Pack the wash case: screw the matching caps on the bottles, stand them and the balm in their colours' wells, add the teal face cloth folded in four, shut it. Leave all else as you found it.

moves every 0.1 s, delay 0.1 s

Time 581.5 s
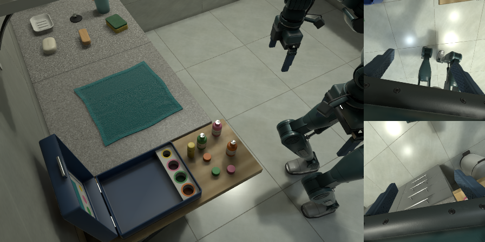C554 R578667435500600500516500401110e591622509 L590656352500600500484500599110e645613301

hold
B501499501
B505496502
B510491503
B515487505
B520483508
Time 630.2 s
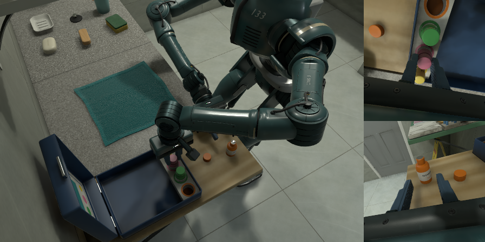C554 R531699379544524413411500455046e475662490 L489695354500600500412500452025e562628342

hold
hold
L500500500
L500497500
L500493500
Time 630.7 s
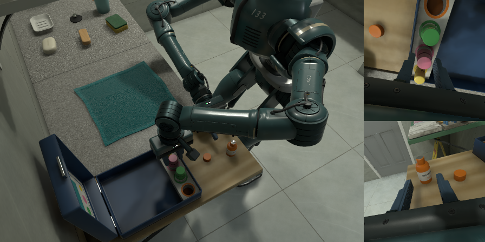C554 R531699379544524413411500455046e475662490 L489695354500600500412500452035e562628342

L501487500500498500500
L502483501500494500500
L505485502500488500505
L508491503500481500500
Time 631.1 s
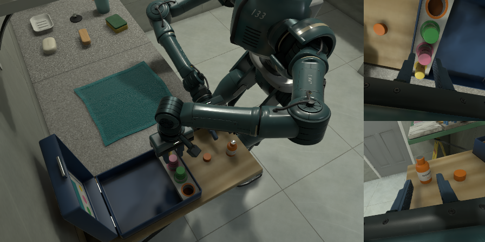C554 R531699379544524413411500455046e475662490 L489689354500600500415500447035e564626342

L513497504500471500500e510494498
L517500505500460500500
L520501506500452500500
L522502507500448500500
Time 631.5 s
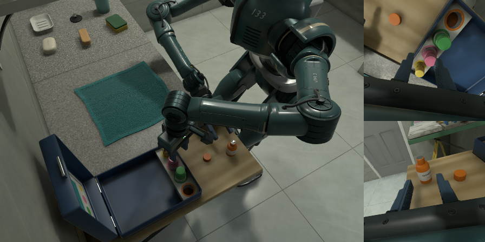C554 R531699379544524413411500455046e475663491 L495688356500600500449500414040e570625340

L522502507500447500500
L522502508500446500500e518499497
L522502508500447499500e517497498
L522502508500447499500
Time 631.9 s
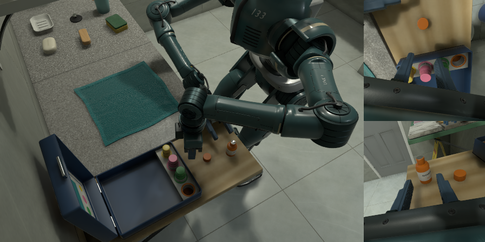C554 R531699378544524413411500455046e475663491 L504688359500600500523500403040e578625339

L521502507500448500500
L520501506500450500500
L517501505500459500500
L512501504500471500500
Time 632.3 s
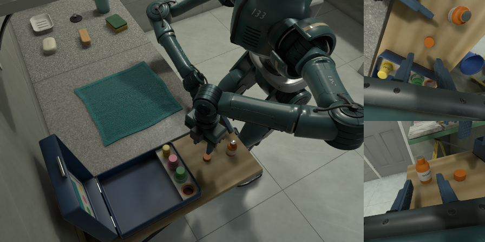C554 R531699379544524413411500455046e475663491 L513689362500600500582500443040e585627338

L507501503500483499500
hold
hold
hold
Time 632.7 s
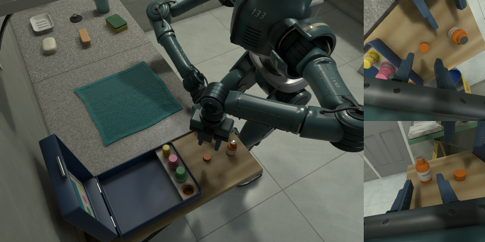C554 R531699379544524413411500455046e475663491 L516689363500600500593500462040e586627338

R502501496 L500506500
R504502492 L500513500e499500500
R508503485 L500522499e497502500
R511503480 L499528500500500501500
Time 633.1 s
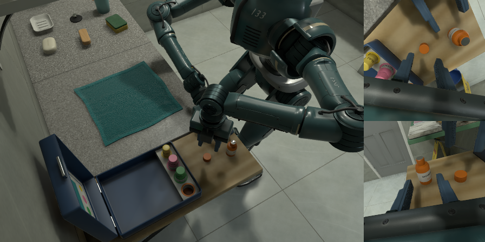C554 R532699376544524413411500455046e477663487 L516693363500600500592500462040e586628337

R511503479 L499532500e498514497
R510503481 L500530500e496514498
R508502485 L500523500
R505501489 L500516500
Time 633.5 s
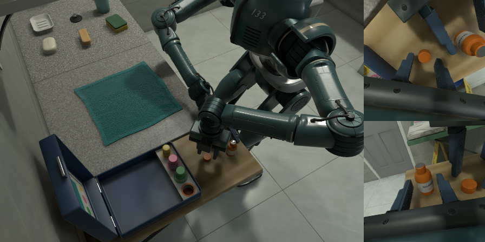C554 R537700368544524414411500455046e482665480 L516706363500600500592500462040e584633337

L500508500
R501500498 L500503500
R500500500
R500500500500500500460 L500500500500500500460
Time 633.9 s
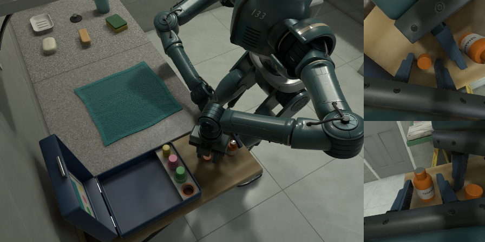C554 R538700366544524414411500455046e483665478 L516709363500600500592500462040e584633337

R499500500500500500460
R500500500500500500460
hold
hold
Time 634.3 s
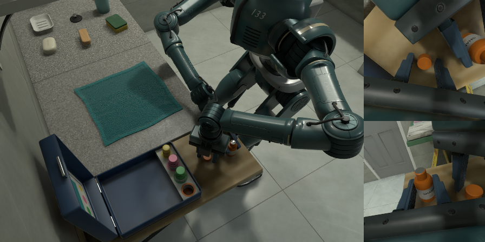C554 R538700366544524413411500455030e483665478 L516709363500600500592500462040e584633337

hold
hold
hold
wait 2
L500495500
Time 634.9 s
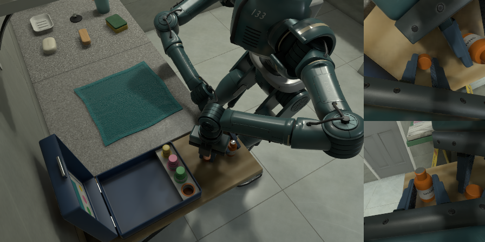C554 R538700366544524413411500455030e483665478 L516709363500600500592500462025e584633337

L500488500
L500478500
L500469500
L502465500500498500500
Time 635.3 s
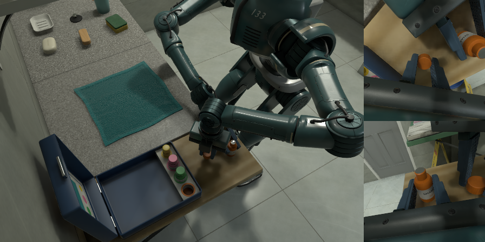C554 R538700366544524414411500455030e483665478 L516700363499600500592500462025e585632337

L504466501500493500500
L511476503500481499500
L519487505501469499500
L526496506501458500500e525506500
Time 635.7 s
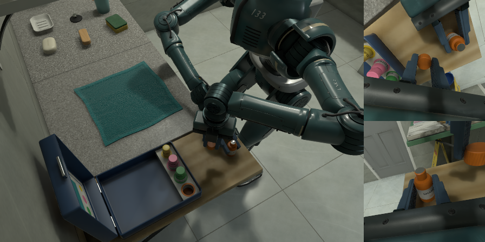C554 R538700366544524414411500455030e483665478 L520689365500600500599500487025e591631337

L529500507500452500500
L529502508500451499500
L527503508500454499500
L520502505500466500500
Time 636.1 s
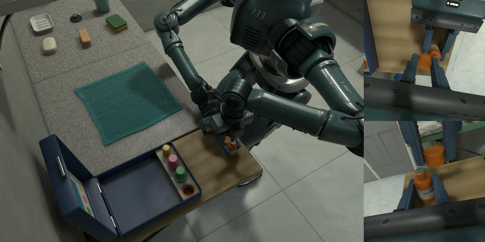C554 R538701366544524414411500455030e483665478 L532690368500600500585500553025e601636338

L512501503500478500500
L506501501500489499500
L502501501
hold
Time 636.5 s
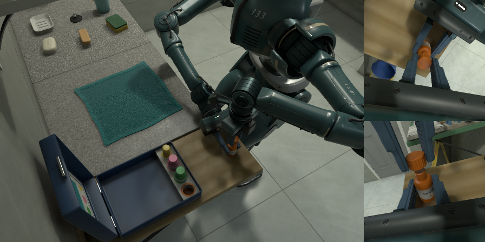C554 R538701366544524414411500455030e483665478 L535690369500600500572500569025e604638338

hold
L499503500
L498506500
L499507500
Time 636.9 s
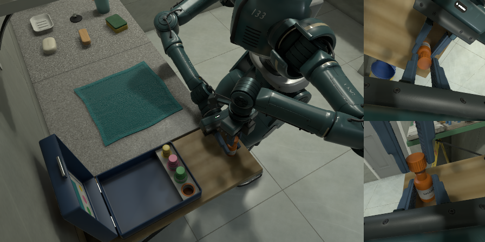C554 R538701366544524414411500455030e483665478 L535691369500600500573500569025e604638338

L499507500
L500507500
L500506500500504500500
L500504500500523500500
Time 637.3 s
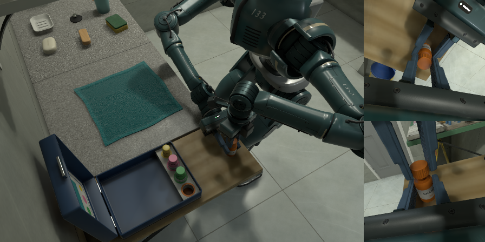C554 R538700366544524414411500455030e483665478 L535694369500600500574500567025e604638338

L500501500500543501500
L500500500500554500500
L500500500500556500500e502499500
L500500500500556500500
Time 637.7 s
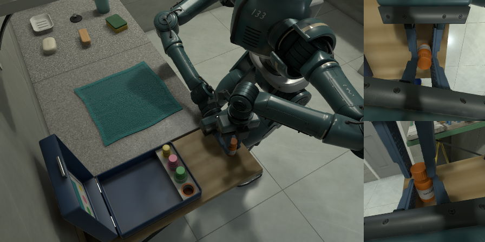C554 R538700366544524413411500455030e483665478 L535694369500600500600500503025e604638338

L500500500500556501500
L500500500500557500500
L500500499500556500500
L500500499501556501500e501499501
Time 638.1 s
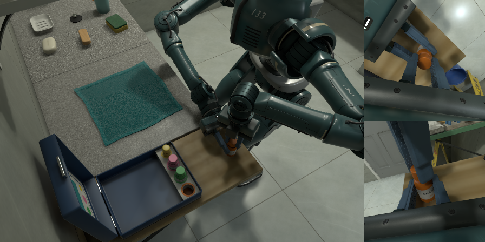C554 R538700366544524413411500455030e483665478 L535694369500600500571500429025e604639338

L500500499500556501500
L500500500500556501500
L499501500500556500500
L499500500500557500500
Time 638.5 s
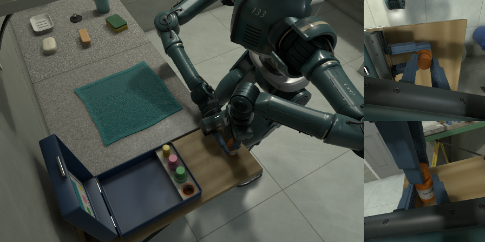C554 R538700366544524413411500455030e483666479 L535695369500600500497500400025e604638338

L499500500501557501500
L499500500501556501500
L499500500500556501500
Re500502500 L499500500500556500500e499497500
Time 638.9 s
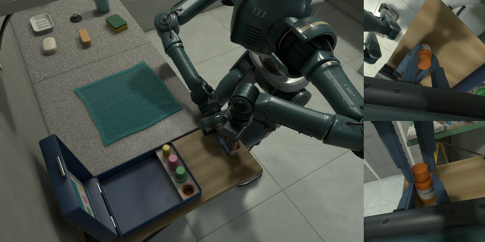C554 R538700366544524413411500455030e483666479 L535695369500600500425500434025e604639338

L499500500500556500500
L499500500500556501500
L499500500500556501500
L499500500500557500500
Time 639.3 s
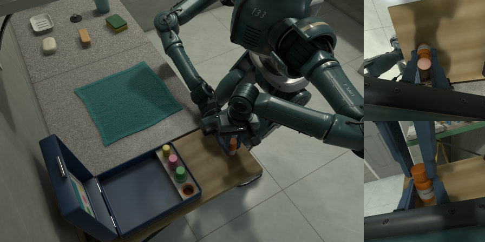C554 R538700366544524413411500455030e483665479 L535695368500600500400500509025e604639338

L499500500500556500500
L499500500500556501500
Re499501500 L500500501500556501500e500497500
R501500500 L500500501500557501500
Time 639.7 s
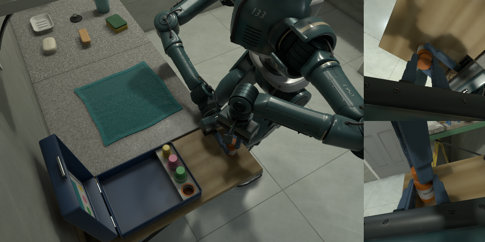C554 R538701366544524413411500455030e483665479 L535695369500600500438500579025e604638338

L499500501500557501500
L500500500500556500500
L500500500500552500500
L500500500500534500500
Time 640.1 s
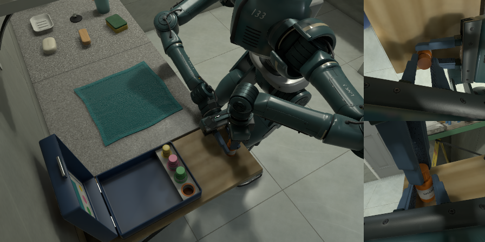C554 R538701366544524413411500455030e483666479 L535695369500600500514500599025e604639338

hold
hold
hold
L499500500500500500511
hold
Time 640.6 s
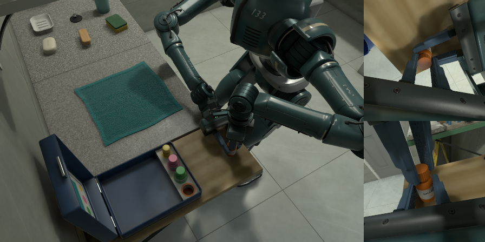C554 R538701366544524414411500455030e483666479 L535695369500600500525500597025e604639338

hold
hold
L501500500500488500500
L501500500500467500500
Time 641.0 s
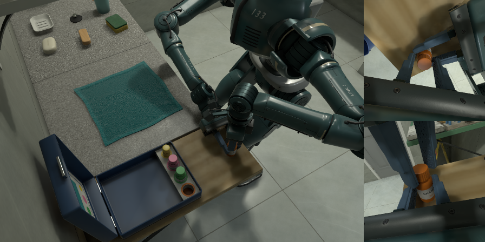C554 R538700366544524414411500455030e483666479 L535695369500600500524500597036e604639338

L500500500500451500500
L500500500500445500500
L500500500500444500500e500497501
L500500500500444500500
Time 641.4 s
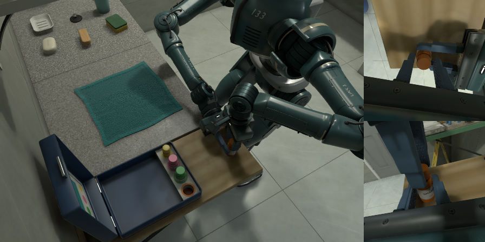C554 R538700366544524414411500455030e483666479 L535695369500600500456500590036e604638338

L500500500500444500500
L500501500500444500500
L500500500500445500500
L500500500500445500500
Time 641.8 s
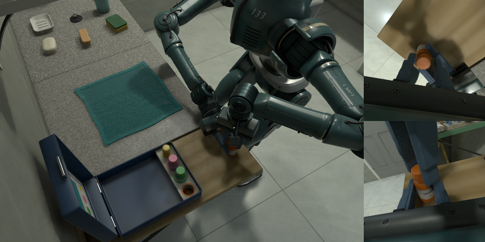C554 R538700366544524414411500455030e483666479 L535695369500600500404500529036e604639338

L500500500500444500500
L500500500500444500500e502499500
L500500500500444500500
L500500500500445500500
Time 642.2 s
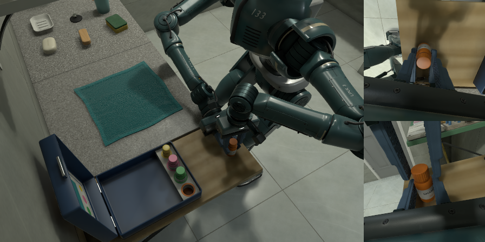C554 R538700366544524414411500455030e483666479 L535695369500600500413500451036e604638338

L500500500500457500500
L500500500500478500500
hold
hold
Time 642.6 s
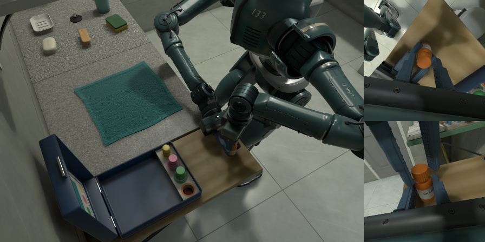C554 R538700366544524414411500455030e483666479 L535695369500600500447500415036e604639338

L500500500500500500464
hold
hold
hold
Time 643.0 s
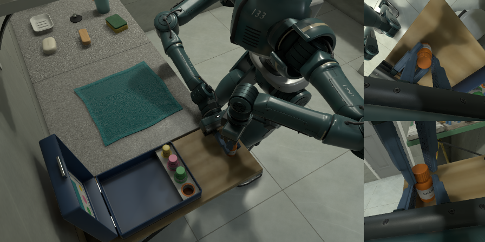C554 R538700366544524413411500455030e483666479 L535695369500600501447501415026e604639338

hold
hold
L500500500500511500500
L500500500500531500500
L500500500500545501500e500498501
